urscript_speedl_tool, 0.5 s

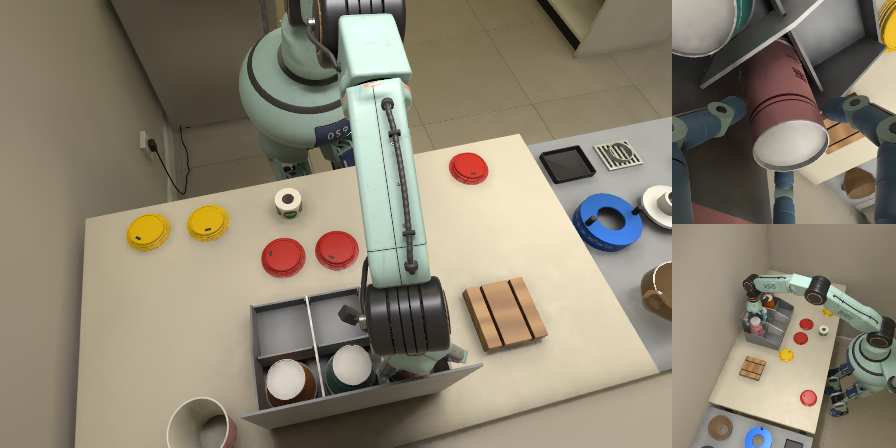R 128 653 149, 22 97 11, 73 -24 64, 68, tips 0 -42 146, 36 21 146, -37 21 146. Base. Camera 823, 0 88 48, 100 0 0

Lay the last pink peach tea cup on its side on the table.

speedl(in_tool([0.000, 0.009, -0.045, 0.02, 0.00, 0.00]), a=5)
rq_move(142)
set_thumb([0.000, 0.013, 0.000])
set_index([-0.011, -0.007, 0.000])
set_middle([0.010, -0.006, 0.000])
set_base([0.000, 0.000, 0.000])
